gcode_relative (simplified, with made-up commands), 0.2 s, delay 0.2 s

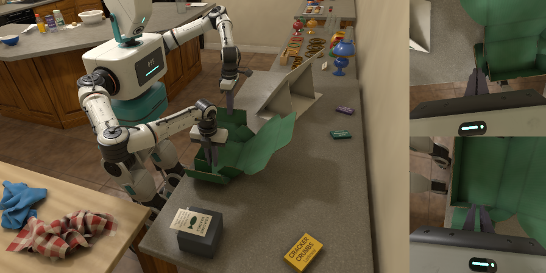R 454 -159 74, 0 14 -99, 100 3 0, 13. L 441 117 142, 0 0 -100, 3 -100 0, 2. Base. Camera 762 -895 781, -33 74 -59, 93 37 -7

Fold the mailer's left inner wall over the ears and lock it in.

T1 G91 G1 X0.3 Y-0.2 Z21.2 A0.0 B0.0 C0.0 S12.8
T2 G91 G1 X-0.1 Y6.7 Z-4.4 A0.0 B0.0 C0.0 S0.0
